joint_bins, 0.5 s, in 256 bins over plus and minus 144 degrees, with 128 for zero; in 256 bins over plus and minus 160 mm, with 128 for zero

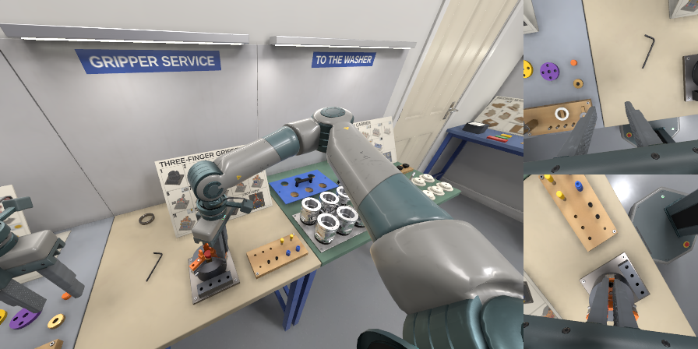R joints 100 24 -101 124 -86 79 48, 457 -53 106, -1 0 -100, -76 65 1, 9. L joints 104 61 -96 130 -81 90 -111, 460 296 161, 0 0 -100, 0 -100 0, 54. Torso joints 665. Base. Camera 136 -35 588, 75 -34 -57, -41 -91 0

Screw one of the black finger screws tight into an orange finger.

129 128 127 128 128 127 181 0 128 128 128 128 128 128 128 108 128 128 128 128
